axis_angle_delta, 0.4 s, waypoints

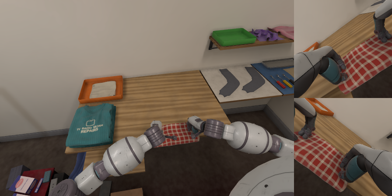R 676 -115 803, 7 0 -100, 99 8 7, 14, tips 22 41 153, 30 75 155, 6 75 154. L 687 106 803, 6 -1 -100, -99 11 -6, 15, tips 22 -40 153, 30 -75 154, 6 -75 154. Base. Camera 180 196 1660, 71 -6 -71, -15 -99 -6

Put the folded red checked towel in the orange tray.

right position: -0.1 0.0 -0.3; rotation: -0.62 0.64 0.45 0.1; gripper: 1.8; thumb: 0.0 -0.4 0.2; index: 0.0 0.0 0.0; middle: 0.0 0.0 0.0
left position: 0.0 0.0 -0.2; gripper: 1.9; thumb: 0.0 0.4 0.1; index: 0.0 0.1 0.0; middle: 0.0 0.0 0.0
base: 0.0 0.0 0.0
